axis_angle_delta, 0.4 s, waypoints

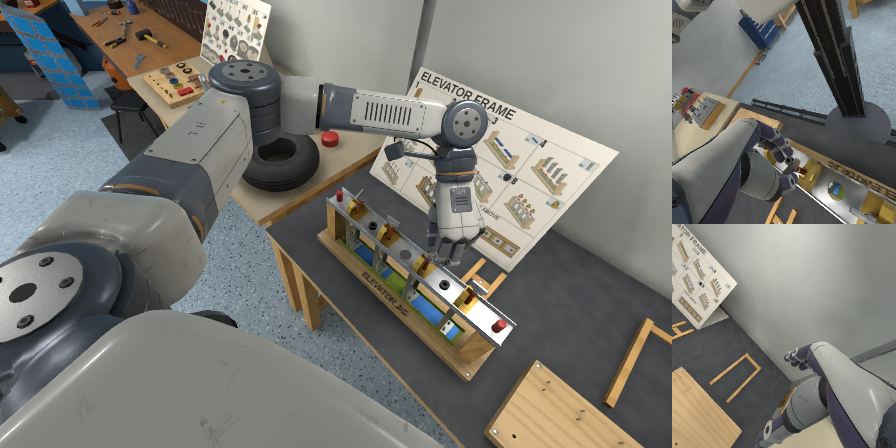R 393 -472 555, 0 0 -100, 100 0 0, 96, tips 15 -12 123, 21 106 124, 4 106 125, -13 107 122, -28 104 102. L 470 55 234, 0 1 -100, 76 66 0, 22, tips 15 -29 124, 24 -66 125, 6 -65 125, -10 -40 66, -21 -39 59. Base. Camera 114 40 701, 51 34 -79, 56 -83 0

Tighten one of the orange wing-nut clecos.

right position: -0.1 0.2 0.1; rotation: -0.92 -0.40 0.00 0.1
left position: -0.1 0.2 0.8; rotation: -0.01 -0.01 1.00 47.3; gripper: 2.2; thumb: 0.0 0.1 0.0; index: 0.0 0.0 0.0; middle: 0.0 0.0 -0.1; ring: 0.0 0.0 0.0; little: 0.0 0.0 0.0
base: 0.0 0.0 0.0
